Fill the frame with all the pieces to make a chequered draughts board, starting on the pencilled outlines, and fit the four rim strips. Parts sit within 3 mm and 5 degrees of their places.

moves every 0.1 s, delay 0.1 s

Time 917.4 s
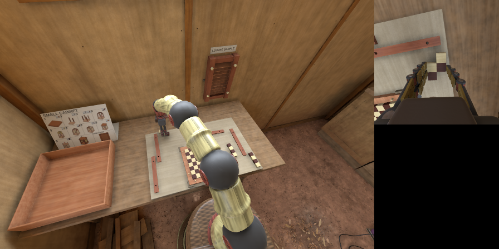C550 R458722417500600501490499600055e501592338

R529489474499515500500
R538495467499520500500
R543497463500522500500
R545498461500523500500
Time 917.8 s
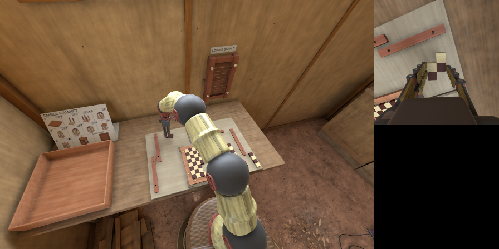C550 R471718406499600501514499599055e509579331

R545498460499523499500
R545499461499523499500
R544499461499523499500
R545499461499523500500
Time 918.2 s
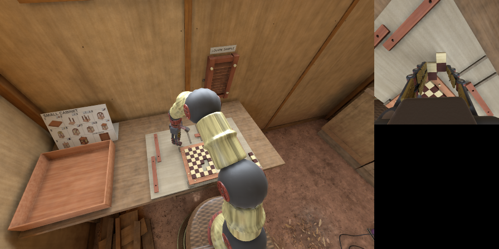C550 R488718391499600501545499589055e517569324

R545498460499523500500
R546498460499523500500
R545498460499523499500
R545499461499524499500
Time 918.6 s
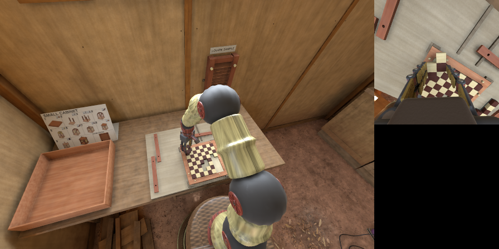C550 R506718375499600501572500569055e527561316

R544499461499523499500
R543499462499522499500
R541500464499521499500
R534503471500518500500
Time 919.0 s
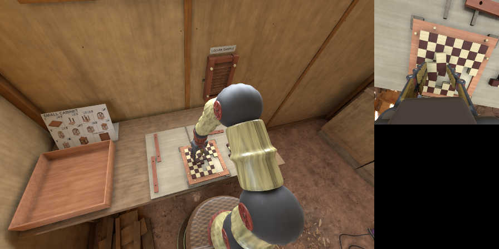C550 R524718359500600501591500542055e535556309

R526506478500513500500
R516508487499508499500
R508508494499504499500
R503505497
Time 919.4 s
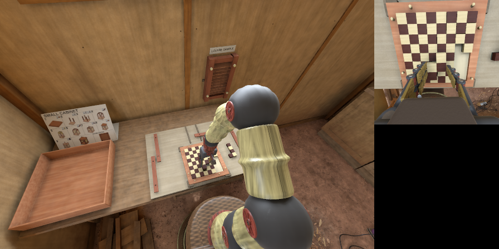C550 R533722352500600500597500526055e538557309

R501502498
hold
hold
hold
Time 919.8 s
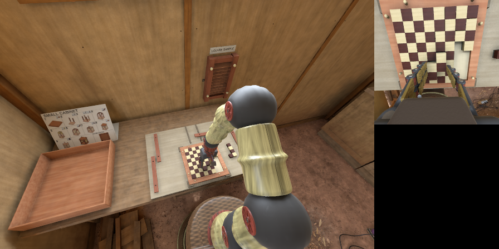C550 R533723351500600500597500526055e539558309

hold
R501499500
R501500500
R501502500
